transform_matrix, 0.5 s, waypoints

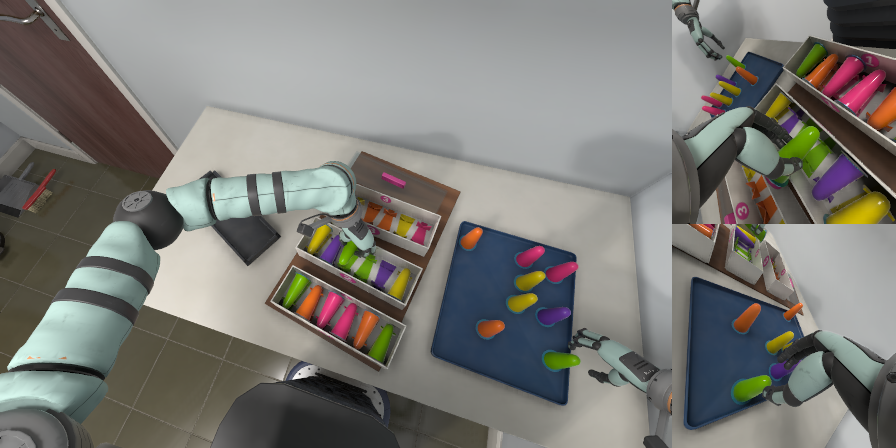R 382 -436 113, 1 1 -100, 78 62 1, 37, tips 13 14 104, 18 64 105, 3 64 105. L 470 42 114, 4 25 -97, 22 94 25, 22, tips 13 -21 104, 17 -55 106, 4 -57 105. Base. Camera 237 -29 760, 39 17 -91, 31 -95 -5
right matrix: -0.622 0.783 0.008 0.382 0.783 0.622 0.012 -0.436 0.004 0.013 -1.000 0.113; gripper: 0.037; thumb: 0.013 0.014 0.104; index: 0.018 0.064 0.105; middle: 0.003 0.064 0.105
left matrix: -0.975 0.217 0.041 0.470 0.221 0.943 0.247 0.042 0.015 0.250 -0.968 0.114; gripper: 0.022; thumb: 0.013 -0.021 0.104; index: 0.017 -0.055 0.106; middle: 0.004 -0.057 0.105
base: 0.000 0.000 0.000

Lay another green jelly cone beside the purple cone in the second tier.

right matrix: -0.622 0.783 -0.001 0.382 0.783 0.622 0.005 -0.439 0.004 0.002 -1.000 0.111; gripper: 0.038; middle: 0.003 0.063 0.105
left matrix: -0.973 0.225 0.047 0.471 0.229 0.939 0.255 0.044 0.013 0.259 -0.966 0.112; gripper: 0.007; thumb: 0.014 -0.033 0.101; index: 0.017 -0.047 0.103; middle: 0.004 -0.053 0.104
